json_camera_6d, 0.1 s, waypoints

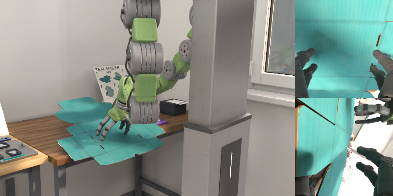R -157 74 1736, -60 42 -68, 21 -74 -64, 52, tips 18 -35 147, 18 34 146, -18 34 146, -18 -34 147. L -157 155 1551, -32 81 50, -71 14 -69, 115, tips 18 66 146, 18 -66 147, -18 -66 147, -18 66 147. Base. Camera 1324, 2 -98 -21
{"right": {"position": [-0.157, 0.074, 1.736], "rotation": [0.774, 0.525, -0.355, 0.208, -0.739, -0.641], "gripper": 0.052, "thumb": [0.018, -0.035, 0.147], "index": [0.018, 0.034, 0.146], "middle": [-0.018, 0.034, 0.146], "ring": [-0.018, -0.034, 0.147]}, "left": {"position": [-0.157, 0.155, 1.551], "rotation": [0.623, 0.575, -0.530, -0.713, 0.139, -0.687], "gripper": 0.115, "thumb": [0.018, 0.066, 0.146], "index": [0.018, -0.066, 0.147], "middle": [-0.018, -0.066, 0.147], "ring": [-0.018, 0.066, 0.147]}, "base": [0.000, 0.000, 0.000]}

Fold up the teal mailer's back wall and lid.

{"right": {"position": [-0.156, 0.075, 1.735], "rotation": [0.764, 0.556, -0.328, 0.237, -0.713, -0.660], "gripper": 0.053, "thumb": [0.018, -0.034, 0.146], "index": [0.018, 0.034, 0.147], "middle": [-0.018, 0.034, 0.147], "ring": [-0.018, -0.034, 0.147]}, "left": {"position": [-0.174, 0.166, 1.571], "rotation": [0.627, 0.564, -0.537, -0.713, 0.138, -0.688], "gripper": 0.116, "thumb": [0.019, 0.066, 0.146], "index": [0.018, -0.066, 0.146], "middle": [-0.018, -0.066, 0.146], "ring": [-0.018, 0.066, 0.146]}, "base": [0.000, -0.001, 0.000]}
